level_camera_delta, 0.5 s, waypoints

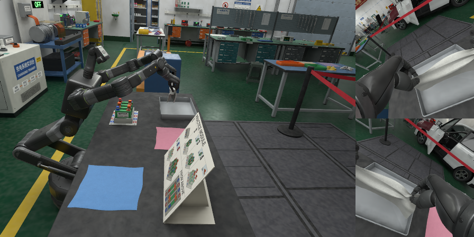R 13 516 1505, 6 98 18, 99 -8 10, 0, tips 16 41 124, 17 56 125, 6 45 63, -11 43 55, -22 42 51. L -8 512 1703, 10 98 -16, -99 8 -11, 0, tips 16 -40 123, 17 -55 124, 6 -45 63, -10 -43 56, -22 -42 51. Base. Camera 1513, 3 44 90, 100 -8 0

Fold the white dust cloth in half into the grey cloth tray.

R495508499500500501500t500515495i501485494m500500500r500500500l500500500 L495509499500500501500t504467482i506530483m500500500r500500500l501501500 B500500500
